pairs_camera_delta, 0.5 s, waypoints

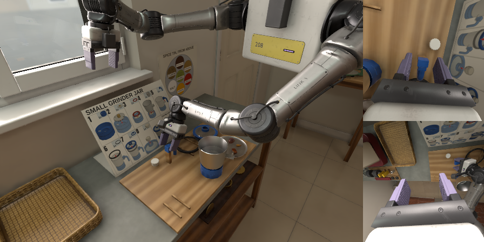R -247 -178 644, -14 90 42, 64 -25 73, 66. L -55 100 860, -30 94 15, -75 -33 57, 50. Base. Camera 645, -3 -85 -53

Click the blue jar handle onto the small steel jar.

R: position x=+0 y=+0 z=+0 grip=-1 | L: position x=+1 y=+16 z=+9 rotation rx=-0.1 ry=+0.1 rz=+0.2 | base forward=+0 left=+0 turn_left=+0.0
